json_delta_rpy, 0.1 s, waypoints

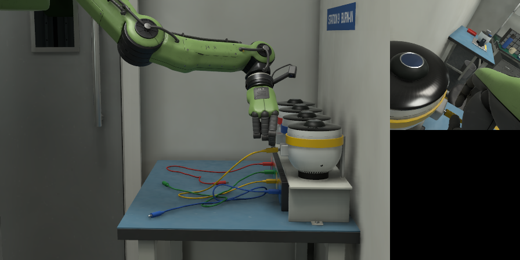R 395 -583 152, 5 -7 -100, -69 -72 2, 7, tips 17 32 106, 18 63 108, 7 44 73, -10 41 65. Base. Camera -595 -1532 406, 62 77 -16, 78 -63 -1

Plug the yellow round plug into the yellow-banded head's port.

{"arm": {"position": {"x": -15.4, "y": 12.9, "z": 16.3}, "rotation": {"roll": -1.9, "pitch": 1.5, "yaw": 0.0}, "thumb": {"thumb_x": -0.4, "thumb_y": -0.2, "thumb_z": 0.2}, "index": {"index_x": -0.3, "index_y": -0.2, "index_z": -0.1}, "middle": {"middle_x": 0.0, "middle_y": 0.2, "middle_z": 1.3}, "ring": {"ring_x": -0.1, "ring_y": 0.2, "ring_z": -0.4}}}
